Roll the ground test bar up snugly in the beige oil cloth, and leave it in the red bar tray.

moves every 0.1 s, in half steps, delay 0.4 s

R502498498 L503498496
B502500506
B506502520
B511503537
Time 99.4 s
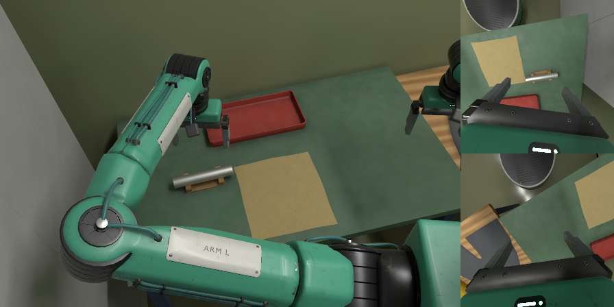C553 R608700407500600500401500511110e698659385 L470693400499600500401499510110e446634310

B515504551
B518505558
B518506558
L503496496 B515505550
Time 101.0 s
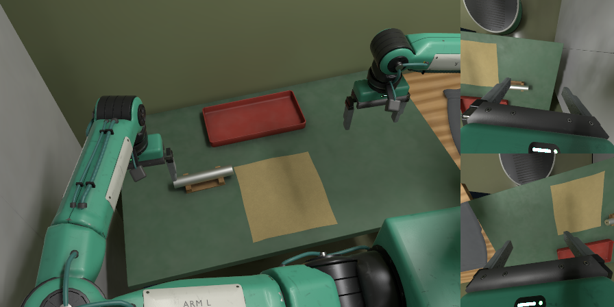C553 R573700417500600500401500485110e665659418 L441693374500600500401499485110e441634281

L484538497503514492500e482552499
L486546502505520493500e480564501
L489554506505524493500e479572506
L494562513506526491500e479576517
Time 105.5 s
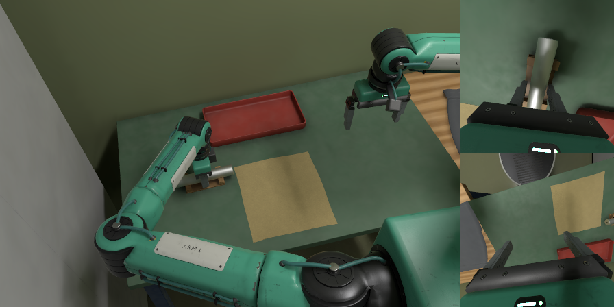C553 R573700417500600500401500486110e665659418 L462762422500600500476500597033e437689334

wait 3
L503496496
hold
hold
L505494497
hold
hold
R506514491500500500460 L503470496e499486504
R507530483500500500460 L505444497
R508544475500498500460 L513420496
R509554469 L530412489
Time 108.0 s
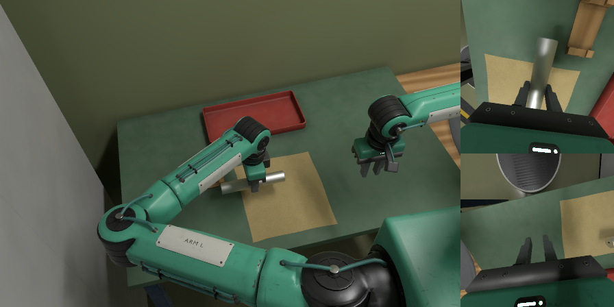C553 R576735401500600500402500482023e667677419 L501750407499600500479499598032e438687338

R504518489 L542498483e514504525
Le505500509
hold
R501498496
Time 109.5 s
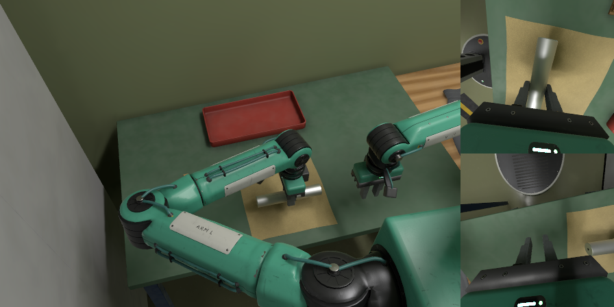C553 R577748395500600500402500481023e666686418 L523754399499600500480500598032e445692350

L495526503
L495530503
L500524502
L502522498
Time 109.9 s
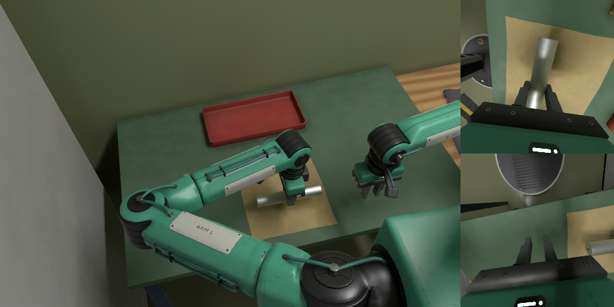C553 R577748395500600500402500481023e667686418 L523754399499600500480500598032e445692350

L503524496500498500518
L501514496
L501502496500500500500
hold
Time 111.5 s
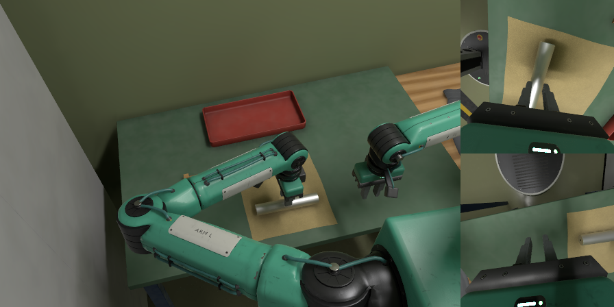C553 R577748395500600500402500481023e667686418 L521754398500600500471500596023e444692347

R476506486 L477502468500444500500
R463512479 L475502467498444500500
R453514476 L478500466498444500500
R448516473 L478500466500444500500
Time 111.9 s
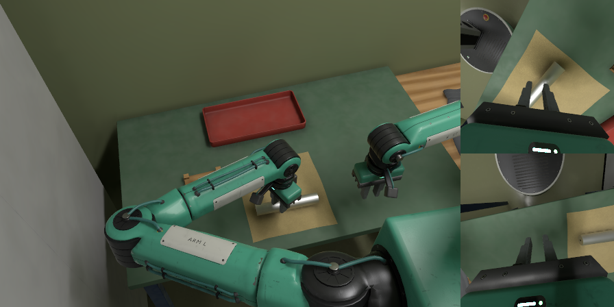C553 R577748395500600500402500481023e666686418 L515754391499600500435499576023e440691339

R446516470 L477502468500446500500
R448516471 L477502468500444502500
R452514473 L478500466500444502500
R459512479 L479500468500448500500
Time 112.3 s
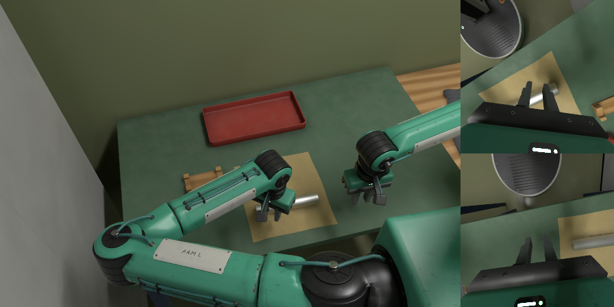C553 R569750391500600500402500481023e657688419 L510755384500600500409500542023e436691329

R471508483 L480500472500454500500
R485504491 L489498484500472500500
L499498494
hold
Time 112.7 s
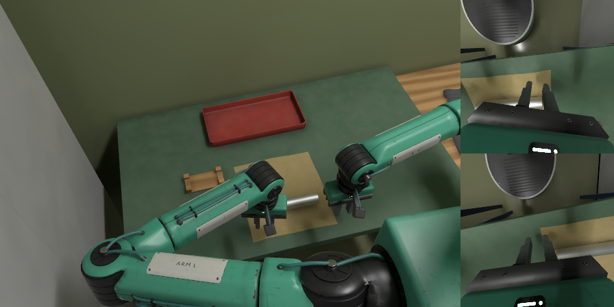C553 R557754385501600500402501481023e644691418 L504755377499600500400499501023e433689319

hold
hold
hold
R501516496 L501516496e503500507
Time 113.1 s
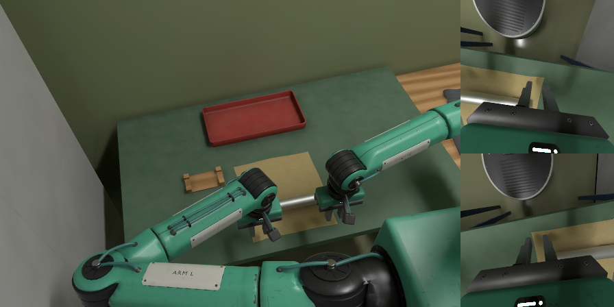C553 R553755383500600500402500481023e639693417 L501756373499600500402499479023e432687314

R498534498 L503534496
R498540500500500502500 L504540499498500498500
R498534500 L502536498
R502530498 L503530496
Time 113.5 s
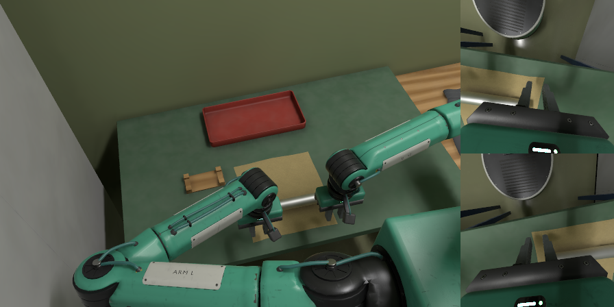C553 R553756383500600500402500481023e639693417 L501756373499600500402499479023e432687314

R502524498 L503522496
R502512498 L502512498
hold
hold
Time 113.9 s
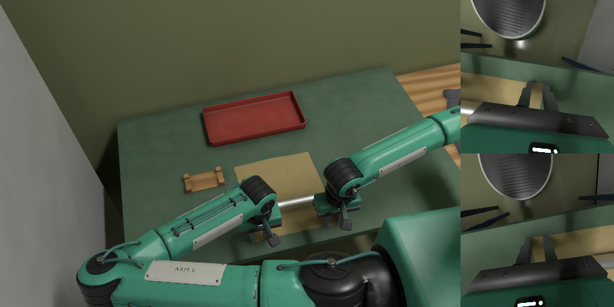C553 R552764383500600500402500481023e639697416 L501765373500600499402500480023e433689315

R500508498500500500493 L502510498500502498494
R498506498 L506508499
R496506497500500500494 L508506499498500500490
R496504497 L510506500
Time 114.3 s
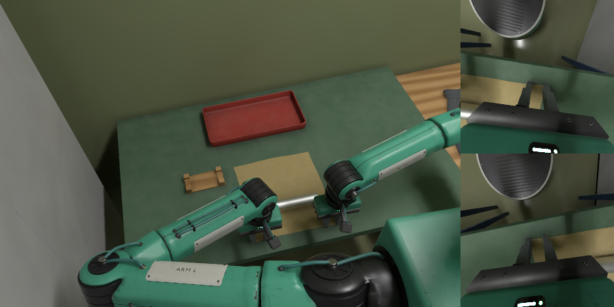C553 R552766383499600500402499481023e639698416 L501766373499600500402499480023e433689315

R496504497498500500497 L510506500500500498495
R496504497 L510506500
R495504495500500500495 L511506498500500498495
R495504495 L510506500
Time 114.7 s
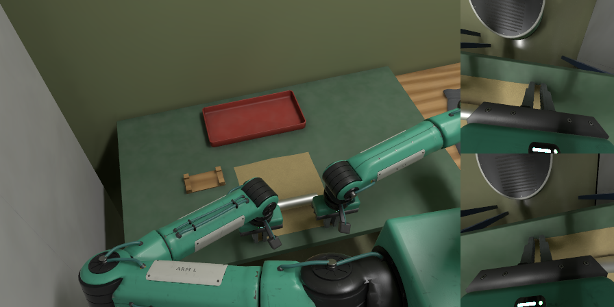C553 R551766383499600501402500481011e638698415 L502766373499600500402499480013e433690316

R496504497 L508506499498500500500
L506506499
hold
hold
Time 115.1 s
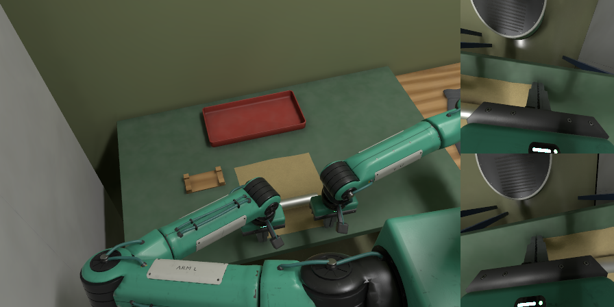C553 R550766383499600500402500481002e637698415 L504766374500600500402500480002e433690317

hold
R501488506494498499500 L501488506494500499500
R500470514488498498500 L497470516490500498500
R499456520486500498500 L496458522486500498500
R499452518484502497500 L497454520484500497500
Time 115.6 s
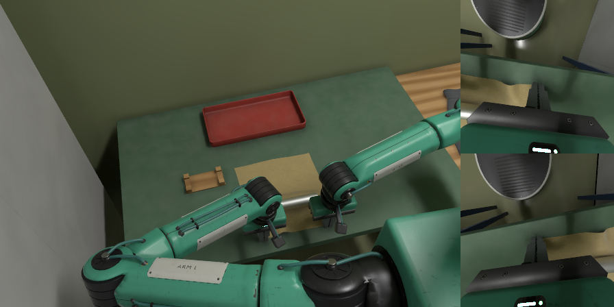C553 R549766383499600500402500481002e636698415 L504766374500600500402500480002e434691318

R498456522482500497500 L498458522482500497500
R497464528480500497500 L497464528480500497500
R494472535480500497500 L494472535480500497500e512498547
R493480539479500494500 L493480539478500496500e513496551
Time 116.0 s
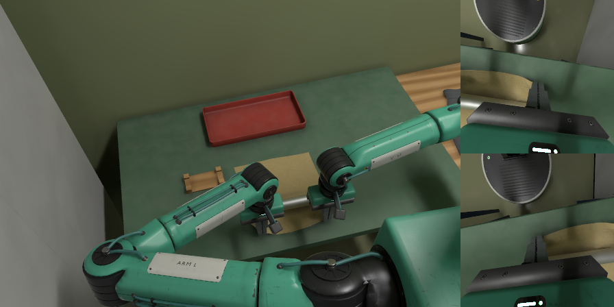C553 R549759386501600492402499480002e637696416 L503760377502600491402500480002e434690321

R493488539477500494500 L493488541476500496500e517504554
R493498539476500496500 L493498541476500496500e521514554
R493506539476500496500 L493506537476500496500
R495514538476500496500 L495512538476500496500
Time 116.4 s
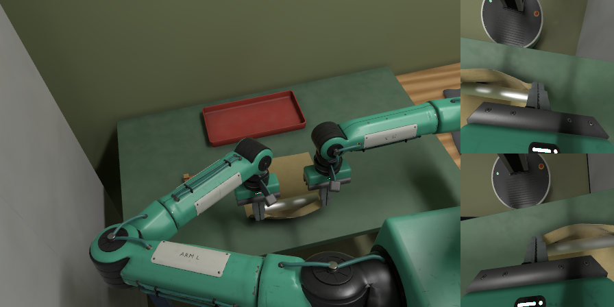C553 R547752393504597477402499481002e638694416 L502752384505597477402500480002e436690329

R493516537480500497500 L495516538480500497500
R493520537486500498500 L494520535486500498500
R495524532490500498500 L495526532490500498500
R498528522492500499500 L496530524492500499500
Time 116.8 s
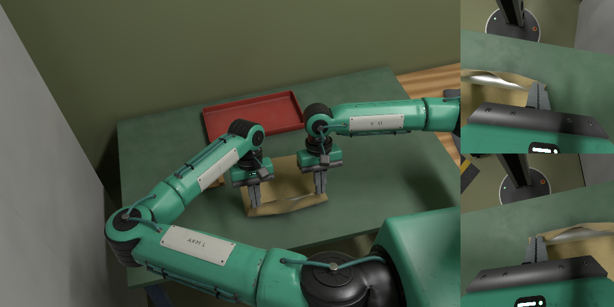C553 R545752402508591459402500481002e635697415 L500753393508591459402500480002e440692340

R500518510 L500520512494500499500
R502506502
hold
R502498498500500500500
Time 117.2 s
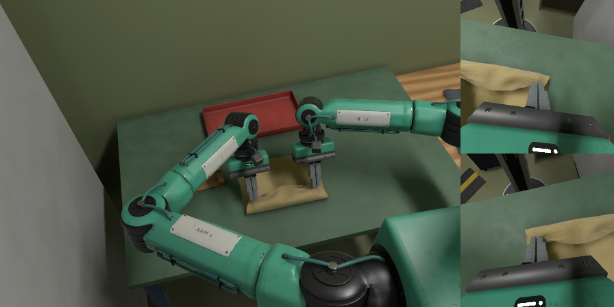C553 R544758410509586449402499481002e629700413 L498758401511585449402500480002e445695349

hold
R502500498
hold
hold
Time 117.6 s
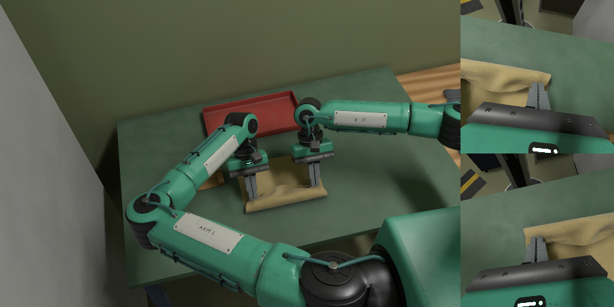C553 R544759411510585448402499481002e628702412 L498759402511584447402500480002e447697352

R506498499500500500510 L499500496502500500510
R508498499500500500517 L495498495502500500518
R511494504 L492494497
R513486506502500500500 L489488502
R508470514508500501500 L492472511508500501500
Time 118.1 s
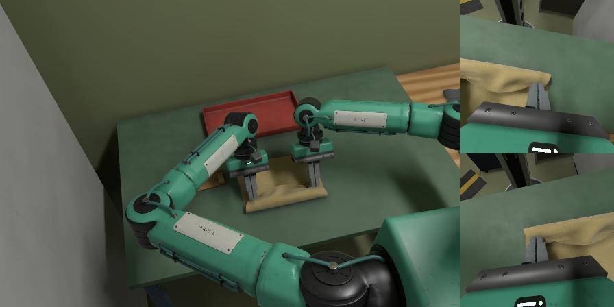C553 R544759411510585448402499481002e627702412 L498759402511584447402500480002e447697352

R505458519516500503500 L500460514516502503526
R524456526526500504500 L513464506522514502500
R551462531531500507500 L529476495527526499500
R571470537533500508500 L547490484527536495500
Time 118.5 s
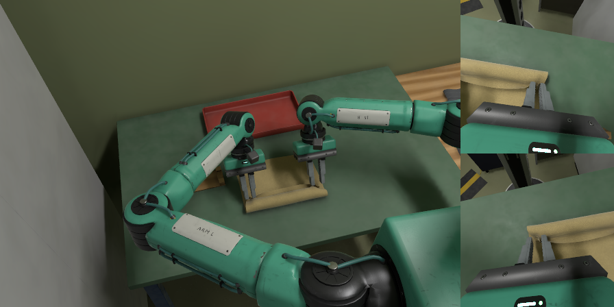C553 R546757412510585449402500481019e629701413 L496758403511585448402500480019e446696351

R581478538533500506500 L555498477528542493500
R581480538533500506500 L555504475528544493500e497498493
R579478538531500507500 L555504475526544492500
R571480533529500507500 L557504475526546492500
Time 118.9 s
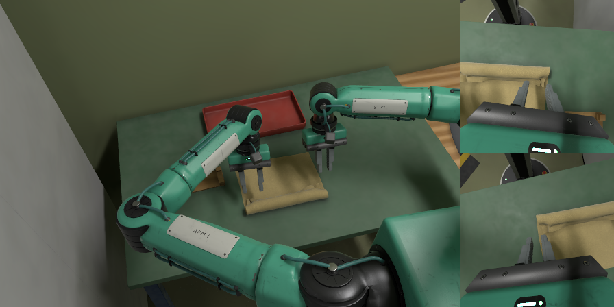C553 R553749419506594467402499481019e638693417 L500752404505593463400503493036e444693348

R560484527524500504500 L559504476526544492500
R536490514514500502500 L555502477523540494500
L544502479521534494500
L526502488513520496500
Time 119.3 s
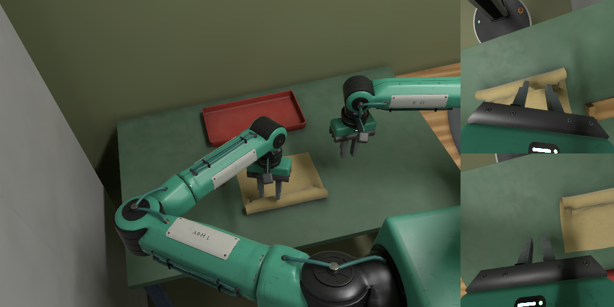C553 R570745428501600491402499481019e659686419 L511753399501598481404506528036e443693346

L509500495
hold
hold
hold
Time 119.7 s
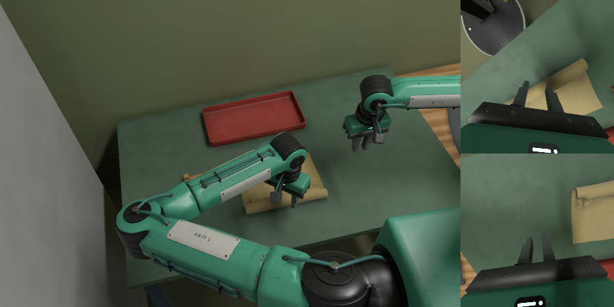C553 R576743431499600500402499481019e669683418 L522754395502600498416503554036e443695345

L502510498
L502522498
L504522499
L502516500
L501508508
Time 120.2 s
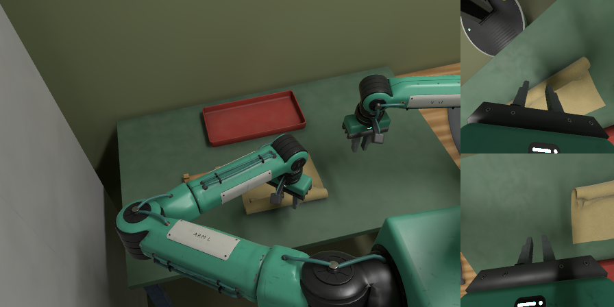C553 R576743430499600500402499481019e669683418 L522754395502600498416503555036e443695345

L496506522
L493506539
L491508551
L490508559e514498527
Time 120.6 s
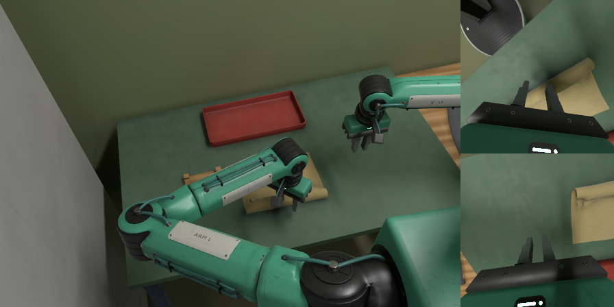C553 R576743430499600500402499481019e669683418 L522758395502600498416503555035e444697345

L489510563
L487510565500500498500
L487506561500500498497
L489510553
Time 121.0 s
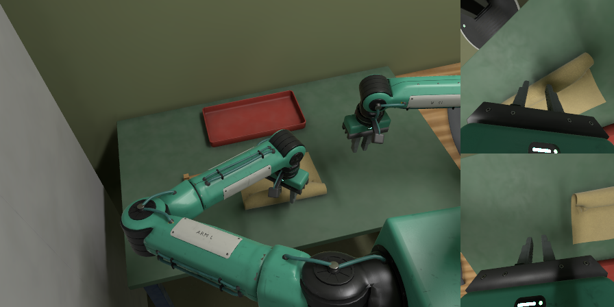C553 R576743430499600500402499481019e668683418 L521757403502600498416502555036e445697349

L493510541
L496512526
L498508512
L500490502
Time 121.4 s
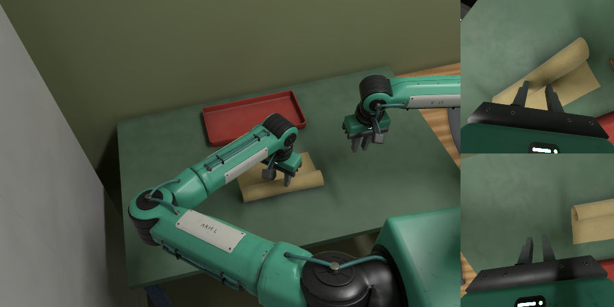C553 R576743430499600500402499481019e668683418 L518757417503600498416504555033e449696354

L501472492502500502503
L506470465
L513484437
L514496431e482494475
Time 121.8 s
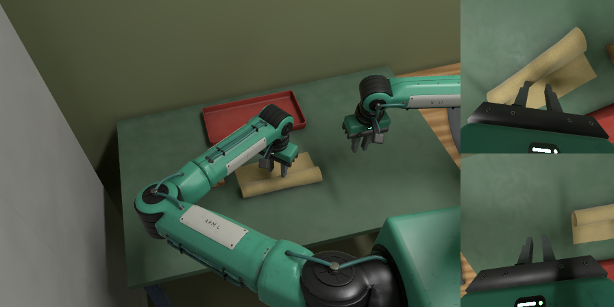C553 R576743430499600500402499481019e668683418 L517758423504600497417505555033e451697357

L512500443
L507498469
L504500489
hold
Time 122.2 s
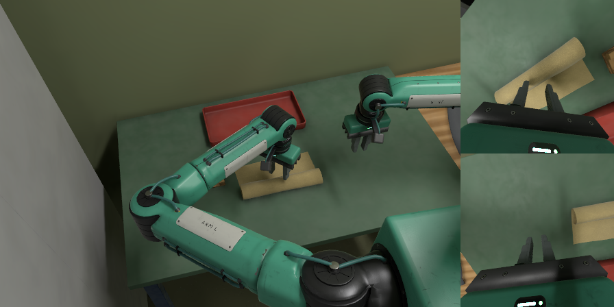C553 R576743431499600500402499481019e669683418 L518754416503600498416503555036e448695354

hold
hold
L503508496
L505520495
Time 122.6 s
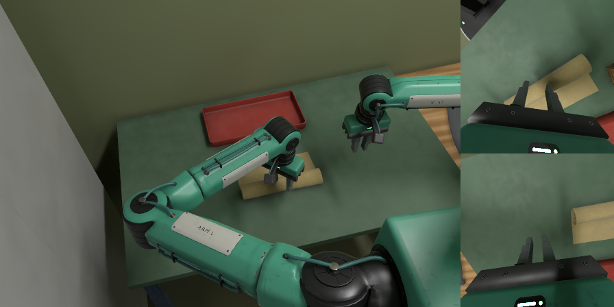C553 R576743430499600500402499481019e669683418 L519754409503600498416503555036e446694351

L505522495
L502516498
L499508508
L496506522
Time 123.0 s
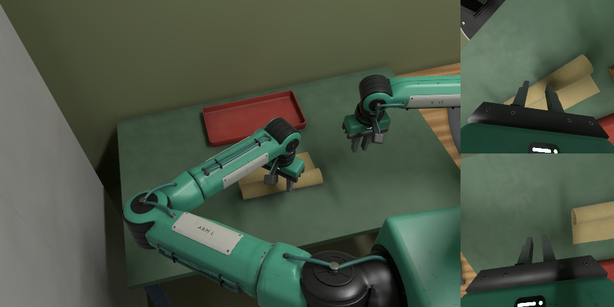C553 R576743430499600500402499481019e669683418 L519756409503600498416503555036e446695351

L493506539
L489508553
L487510561
L489510565
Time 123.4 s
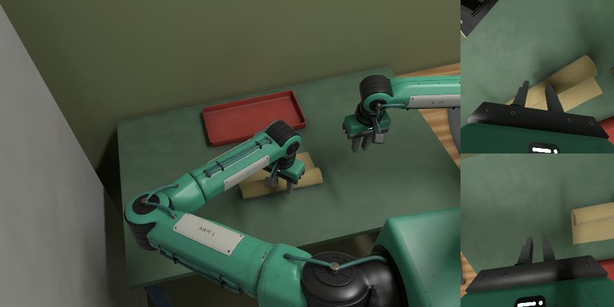C553 R576743430499600500402499481019e669683418 L519757410502600499416503555036e447696351

L489510565
L489508563500500498500e523498532
L489510553
L491512541
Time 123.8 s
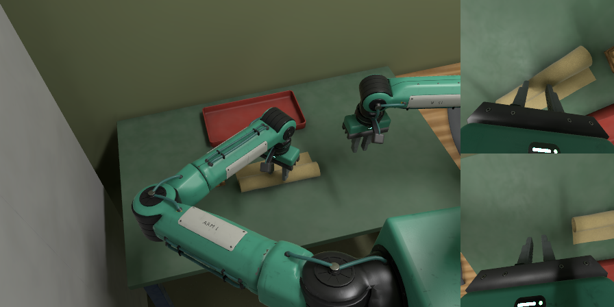C553 R576743430499600500402499481019e668683418 L517757422502600498416502555036e450696356

L496512526
L498508512
L500492502
L501474494
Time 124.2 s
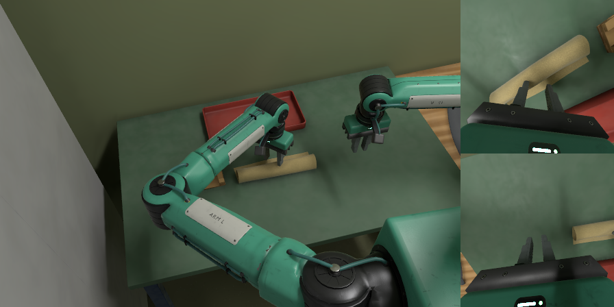C553 R576743430499600500402499481019e668684418 L514757435503600498417504555036e454696362

L508472467
L513482437
L512494429
L512500441
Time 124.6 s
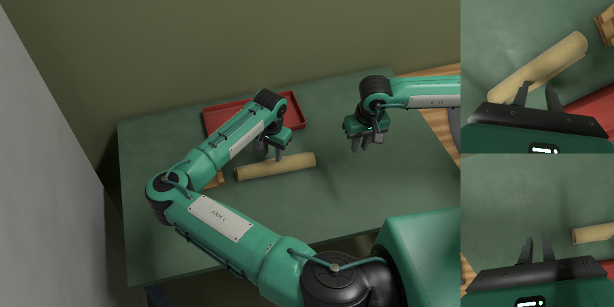C553 R576743431499600500402499481019e669684418 L514756437503600498417504555036e456696364

L508502467
L504498489
hold
L502498498
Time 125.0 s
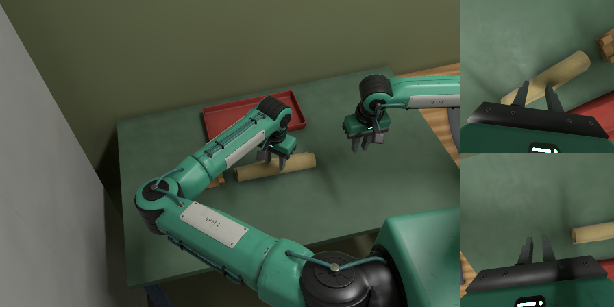C553 R576743430499600500402499481019e669683418 L516754425503600499416503555036e451695359

hold
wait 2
L502512498
L504524499
L502524498
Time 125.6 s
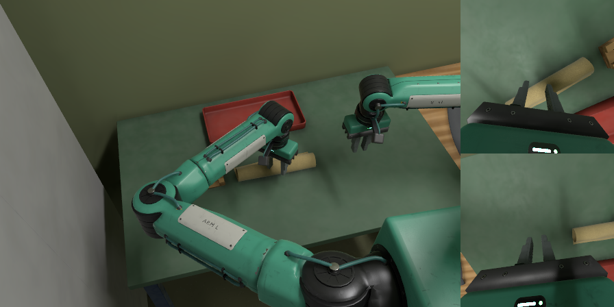C553 R576743430499600500402499481019e669683418 L516754423503600498416503555036e450695357

L502516500
L501512508
L496510522e511500516
L493510541498502500500e518498525
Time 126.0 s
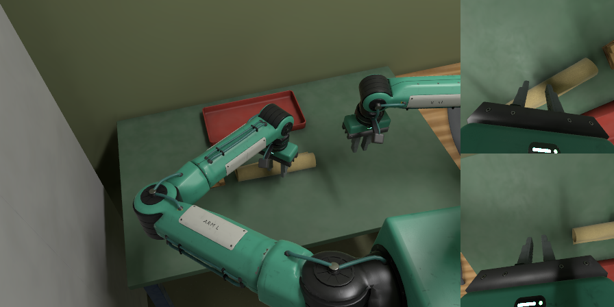C553 R576743430499600500402499481019e669683418 L516757423503600498416503555036e450696357

L491510553
L490512559
L489512563
L489512565
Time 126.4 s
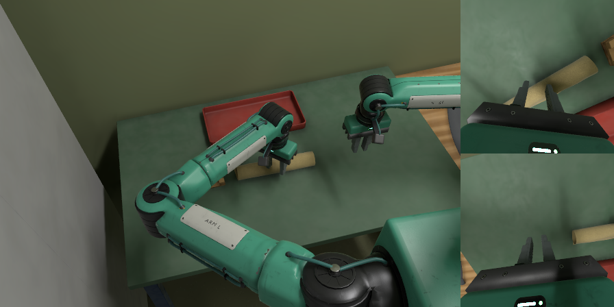C553 R576743430499600500402499481019e668683418 L515757427502600499416502555036e451696358

L489510563500500500497
L491512553
L491514541
L496514526
